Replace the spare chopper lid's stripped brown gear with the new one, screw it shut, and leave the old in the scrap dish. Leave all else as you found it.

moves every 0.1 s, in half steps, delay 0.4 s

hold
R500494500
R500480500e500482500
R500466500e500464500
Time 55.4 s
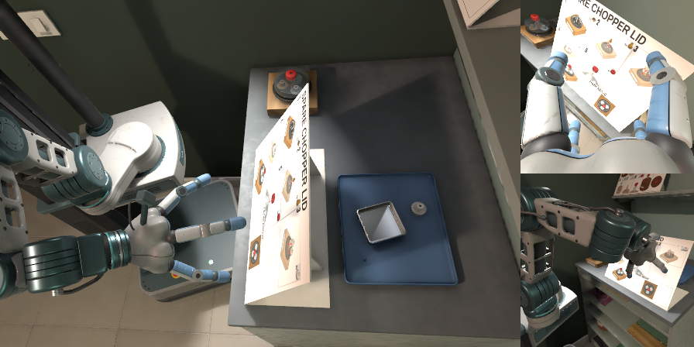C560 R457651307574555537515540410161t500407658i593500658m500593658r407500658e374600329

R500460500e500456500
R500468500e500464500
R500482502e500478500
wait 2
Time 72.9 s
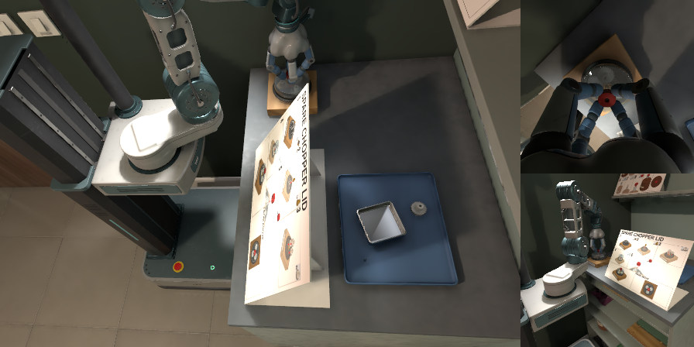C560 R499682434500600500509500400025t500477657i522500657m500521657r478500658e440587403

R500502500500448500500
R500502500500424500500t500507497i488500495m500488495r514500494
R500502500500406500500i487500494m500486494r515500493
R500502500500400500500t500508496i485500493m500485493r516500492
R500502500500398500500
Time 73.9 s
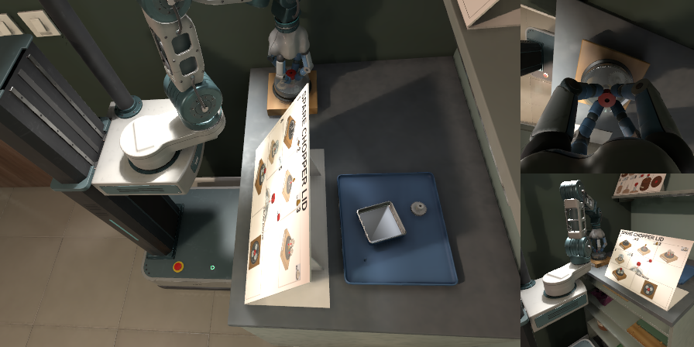C560 R499682434500600500587500451024t500478656i521500657m500521657r479500657e443587399

R500500498500398500500
R500500498500398500500
R500500498500398500500
R500500498500398500500
R500500498500400500500
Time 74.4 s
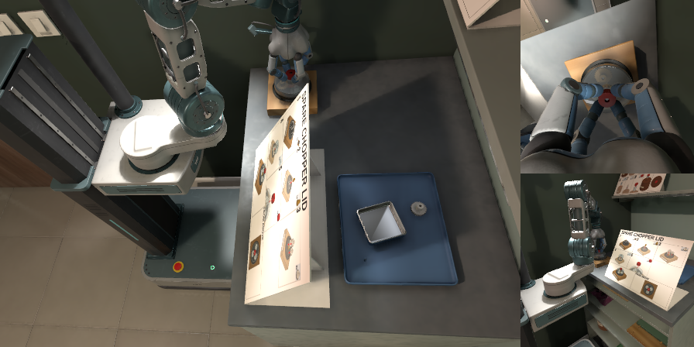C560 R499682434500600500585500552024t500478656i521500657m500521657r479500657e446587395

R500500498498400500500
R500500498498398500500
R500500498500398500500
R500500498500398500500
R500500498500398500500
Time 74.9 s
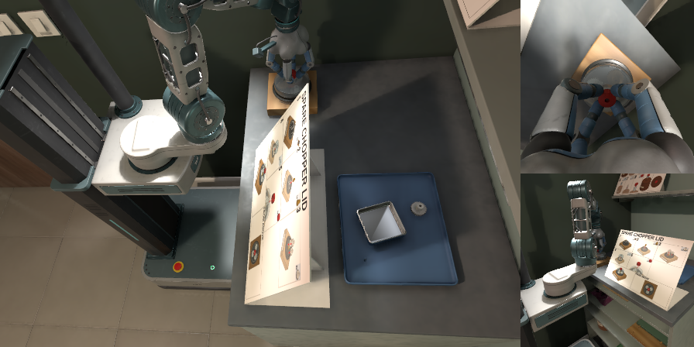C560 R499682434500600500506500600024t500478656i521500657m500521657r479500657e448588392

R500498498500398500500
R502498498500398500500
R502498498500400498500
R502498498502410498500
R502496498502426500500
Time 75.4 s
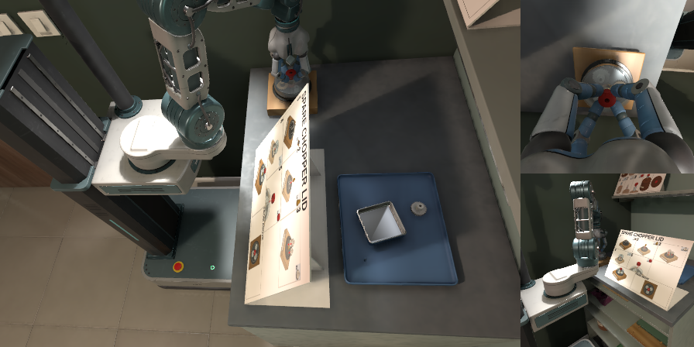C560 R499682434499600500422500562024t500478656i521500657m500521657r479500657e450588390

R502496500500458500500
R502498500500486500500
hold
Rt500506498i487500494m500487494r514500494
Rt500505498i490500495m500489495r511500495
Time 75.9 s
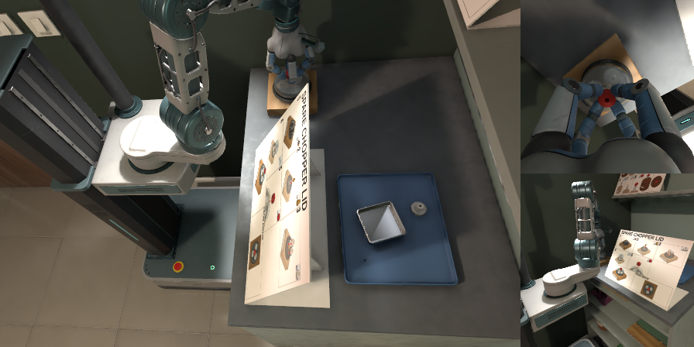C560 R499682434500600500401500486024t500478656i521500657m500521657r479500657e450589388

R500498500500504498500t500502500i496500499m500496499r504500499
R502498500500508498500t500499500i501500500m500501500r499500500
R502498500500512500500t500497500i503500500m500503500r497500500
R500498500500524500500t500495499i505500499m500505499r495500499
R500498500500556500500t500493500i508500500m500508499r492500499
R500498500500588500500t500496501i506500500r494500500
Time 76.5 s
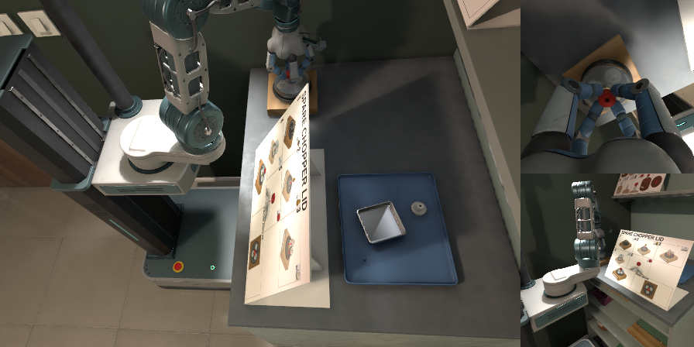C560 R499682434500600500401500485025t500477657i522500657m500521657r478500658e450589388

R500500500500602500500t500498501m500504500
R500500500500606500500r499500500
R500500500500606500500
R500498500500606500500
R500498500500606500500
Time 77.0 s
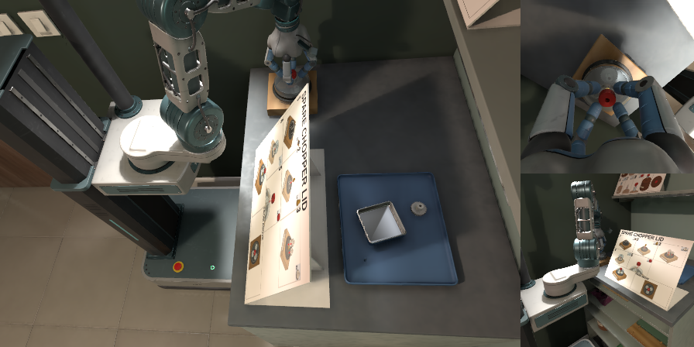C560 R499681434500600500403500526039t500471657i529500657m500529657r471500657e450588388

R500500500500604500500
R500500500500604500500
R498500500500606502500
R498498500500606502500
R500498500500604500500
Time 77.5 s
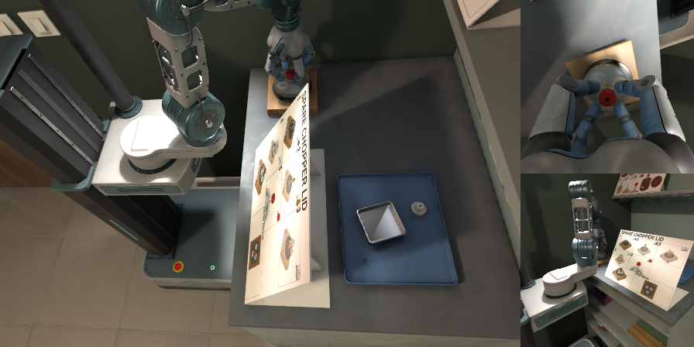C560 R499681434500600500470500595041t500471657i530500657m500530657r470500657e448588390

R500498500500604500500
R500500500500606500500
R500500500500606500500
R500498500500604500500
R500498500500604500500
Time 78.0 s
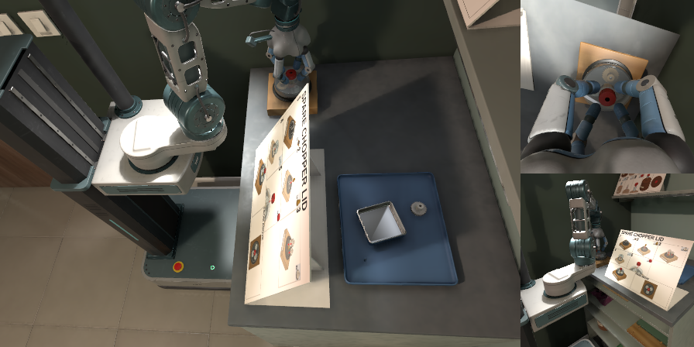C560 R499681434500600500563500578041t500471657i530500657m500530657r470500657e446587393

R500500500500606500500e494500509
R500500500500606500500
R500498498500606500500
R500498500500604500500
R500498500500602500500
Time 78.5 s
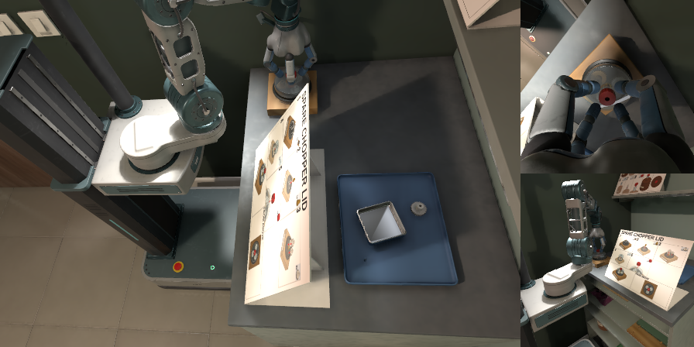C560 R499681434500600500599500489041t500471657i530500657m500530657r470500657e443587397

R500500500500594500500
R500500500500580500500
R500500500500548500500
hold
hold
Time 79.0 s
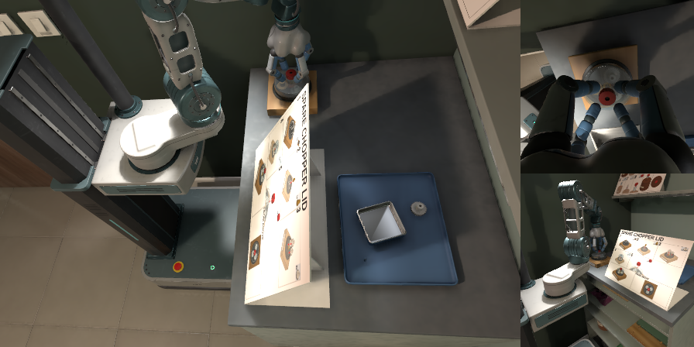C560 R499681434500600500546500411041t500471657i530500657m500530657r470500657e441587401

hold
Rt500504500i496500500m500496500r505500500
hold
Rt500504500i496500500m500496500
Rt500504500i496500500m500496500r505500500
